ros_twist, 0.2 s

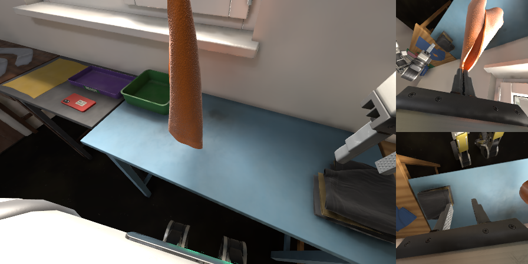R 277 -195 1032, 0 0 -100, 9 100 0, 44. L 395 130 1223, 14 -65 -74, 88 42 -20, 2. Base. Head 14 52. Camera 113 19 1232, 60 15 -78, 25 -97 0

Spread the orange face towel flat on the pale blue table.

right_twist: {linear: {x: 0.000, y: 0.000, z: 0.000}, angular: {x: 0.00, y: 0.00, z: 0.00}}
right_gripper: {position: 0.044}
left_twist: {linear: {x: 0.013, y: -0.003, z: 0.002}, angular: {x: 0.01, y: -0.05, z: 0.34}}
left_gripper: {position: 0.003}
cmd_vel: {linear: {x: 0.000, y: 0.000}, angular: {z: 0.00}}
head: {pan: 0.00, tilt: 0.00}
